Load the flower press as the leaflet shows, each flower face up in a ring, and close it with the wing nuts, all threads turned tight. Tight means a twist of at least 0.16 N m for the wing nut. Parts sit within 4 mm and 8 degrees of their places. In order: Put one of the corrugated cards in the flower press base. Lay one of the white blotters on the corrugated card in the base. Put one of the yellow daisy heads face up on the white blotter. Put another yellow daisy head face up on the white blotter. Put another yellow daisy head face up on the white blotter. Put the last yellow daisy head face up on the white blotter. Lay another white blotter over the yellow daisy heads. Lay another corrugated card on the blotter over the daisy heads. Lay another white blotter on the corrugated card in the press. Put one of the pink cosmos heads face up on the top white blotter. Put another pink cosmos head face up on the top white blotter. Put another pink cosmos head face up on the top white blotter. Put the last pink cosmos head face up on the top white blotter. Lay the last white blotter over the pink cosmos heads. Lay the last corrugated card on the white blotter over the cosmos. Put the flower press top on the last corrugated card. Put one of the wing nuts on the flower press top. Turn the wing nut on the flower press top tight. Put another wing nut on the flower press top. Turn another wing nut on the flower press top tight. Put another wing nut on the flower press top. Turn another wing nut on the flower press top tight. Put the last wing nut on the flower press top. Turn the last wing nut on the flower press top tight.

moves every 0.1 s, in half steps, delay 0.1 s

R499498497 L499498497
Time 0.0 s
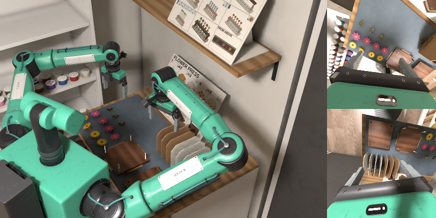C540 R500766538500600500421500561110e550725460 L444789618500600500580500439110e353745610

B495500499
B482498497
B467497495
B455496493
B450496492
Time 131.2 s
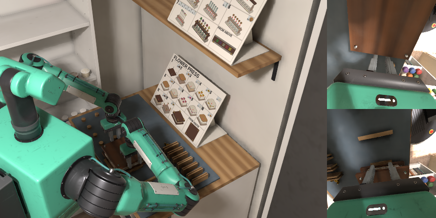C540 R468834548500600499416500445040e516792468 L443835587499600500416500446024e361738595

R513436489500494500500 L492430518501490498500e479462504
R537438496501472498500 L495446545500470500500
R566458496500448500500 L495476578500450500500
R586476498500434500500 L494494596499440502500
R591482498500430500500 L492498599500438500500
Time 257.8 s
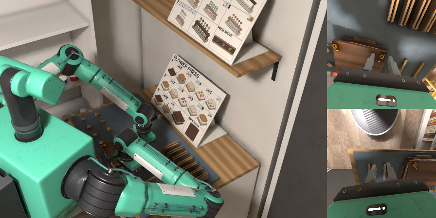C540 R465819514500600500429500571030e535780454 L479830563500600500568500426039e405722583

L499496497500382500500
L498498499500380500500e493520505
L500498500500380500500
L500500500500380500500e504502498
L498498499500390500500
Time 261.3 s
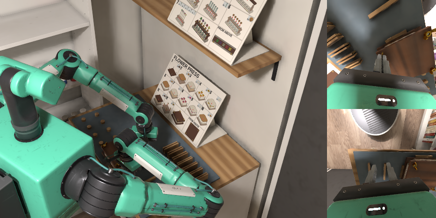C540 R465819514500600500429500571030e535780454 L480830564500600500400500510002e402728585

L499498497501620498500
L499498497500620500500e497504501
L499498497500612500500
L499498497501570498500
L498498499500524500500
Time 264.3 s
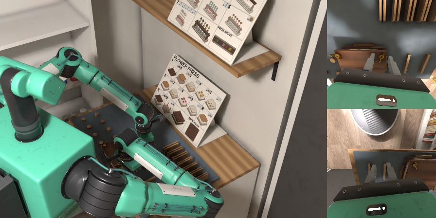C540 R465819514500600500429500571030e535780454 L479830563500600500549500413039e403725584

L501498498500380500500e505494496
L501498498500380500500
L501498498500382500500e504496498
L498500499501382498500
Re502498501 L498498499501380498500e506494497
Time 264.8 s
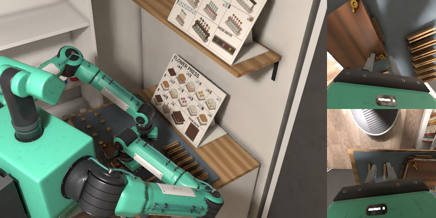C540 R465819514500600500429500571030e535779454 L480830563500600500600500496039e405723583

L498498499500388500500
L500498500500430500500
hold
hold
hold
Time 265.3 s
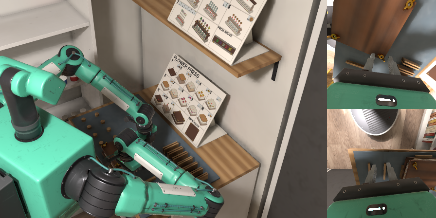C540 R465819514500600500429500571030e535779454 L480830563500600500567500574039e406722583

L497496498500500500461
hold
L498498499
hold
hold
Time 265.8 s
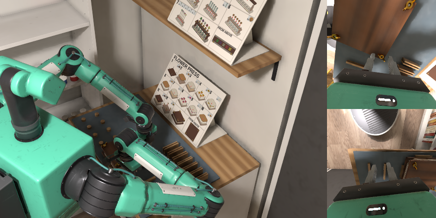C540 R465819514500600500429500571030e535779454 L480830563500600500567500574039e406722583

hold
hold
hold
L498498499500526500500e504500498
L498498499500574500500
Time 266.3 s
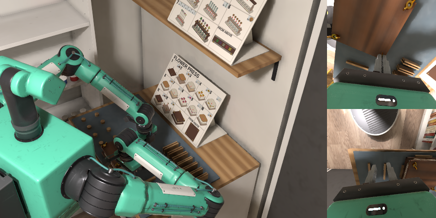C540 R465819514500600500429500571030e535779454 L480830563500600500569500572002e406722583

L497498498501608498500e499512502
L497498498498618499500
L497498498500620500500e496512502
L497498498500620500500
L497498498500620500500e496510502
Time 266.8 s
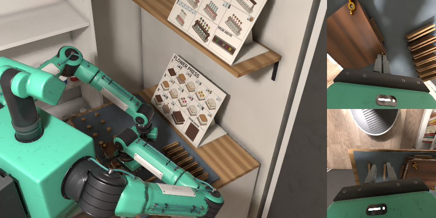C540 R465819514500600500429500571030e535780454 L479830563500600500598500480002e404724584

L496498500500618500500
L496498500500620500500e499506502
L497498501500620500500
L497498501502620501500e500512500
L497498501500618500500e500508500
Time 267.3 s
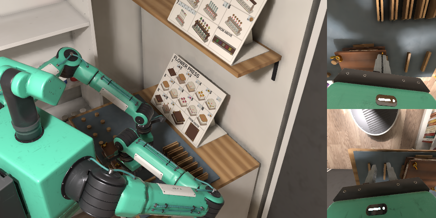C540 R465819514500600500429500571030e535780454 L479830563500600500524500403002e403725584

L497498501500620500500
L497498501500620500500e500508500
L499498502501620498500
L499498502503618499500e500506500
L500498500501620498500e501504498
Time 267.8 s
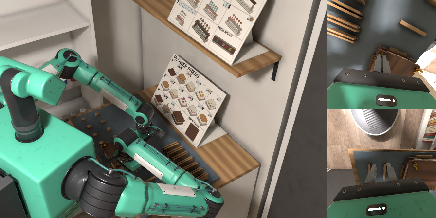C540 R465819514500600500429500571030e535780454 L479830563500600500423500436002e402727585

Re498498499 L500498500500620500500
L500498500500620500500e504504498
L499498497500620500500
L499498497501620498500
L499498497501618498500e503506499
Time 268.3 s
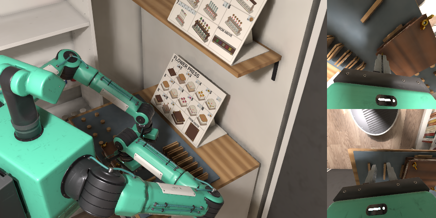C540 R465818514500600500429500571030e535779454 L480830564500600500405500532002e402728585

L499498497500620500500
L498498496500620500500e500504500
L498498496500592500500
L498498496500544500500
hold
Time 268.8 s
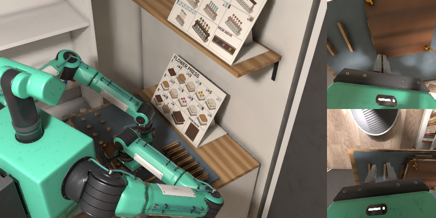C540 R465819514500600500429500571030e535780454 L480830564500600500483500599002e402729585

hold
L499498497500500500500
L499498497500500500537
hold
hold
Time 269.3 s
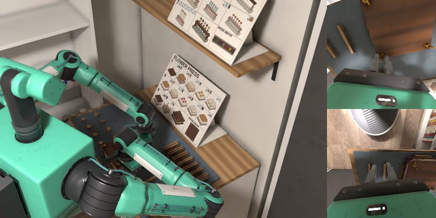C540 R465819514500600500429500571030e535780454 L480830563500600500485500599025e402729585

hold
L498498499500492500500
L497498501500450500500e504500498
L497498501500406500500
L496500500501384498500e500500500
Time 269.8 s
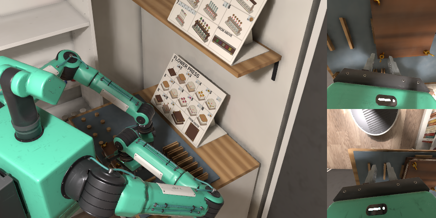C540 R465818514500600500429500571030e535780454 L480830564500600500460500592039e402729585

L495502497500380500500
L498496499500380500500e503500499
L497496501500380500500e506494497
Re499498502 L496498500500382500500
L497498498500380500500e500500500
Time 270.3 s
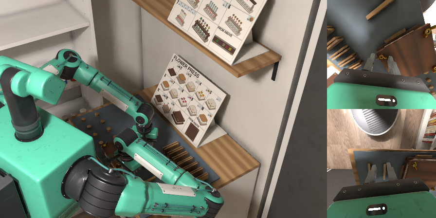C540 R465818514500600500429500571030e535780454 L479830564500600500400500504039e402728585

L497500498500380500500
L500494500500380500500e506496497
L497498498500382500500
L496500495500382500500e506498497
L496502495500380500500
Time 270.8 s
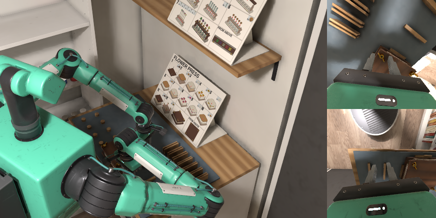C540 R465819514500600500429500571030e535779454 L479830564500600500453500412039e402727585

Re502500501 L499496497500380500500e505498498
L499498497500380500500
L499498497500382500500e506496497
L499498497500382500500
L499496497500380500500e505496498
